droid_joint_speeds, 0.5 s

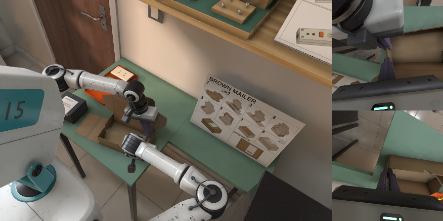R joints 96 29 -100 121 -117 76 -99, 456 -44 45, 44 12 -89, -27 96 -1, 8. L joints 94 17 -87 85 -85 80 -95, 497 -25 95, 8 -24 -97, -27 93 -26, 0. Torso joints 271. Base. Camera 68 -341 955, 53 31 -79, 60 -80 9

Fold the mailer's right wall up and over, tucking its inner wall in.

[0.00, 0.00, -0.01, -0.01, -0.01, 0.00, -0.01, 0.95, -0.06, -0.01, -0.04, 0.00, -0.05, -0.06, 0.00, 1.00, 0.000, 0.000, 0.000, 0.000]
